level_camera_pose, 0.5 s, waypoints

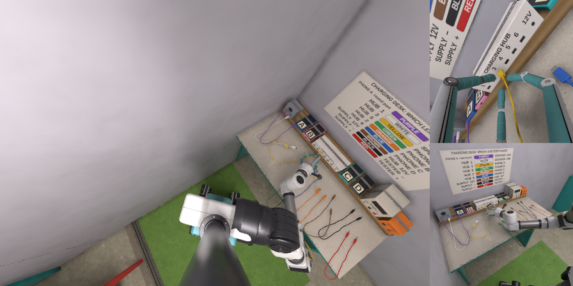R 645 1068 320, 71 36 60, -29 93 -22, 27, tips 0 -20 200, 17 10 199, -17 10 200. Base. Camera 1142, 0 93 36, 100 1 0
R661767330571536560471593478027t500500500i500500500m500500500 B500500500

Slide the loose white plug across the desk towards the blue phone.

R649762335579555528447583485011t500509500i493496500m508496500
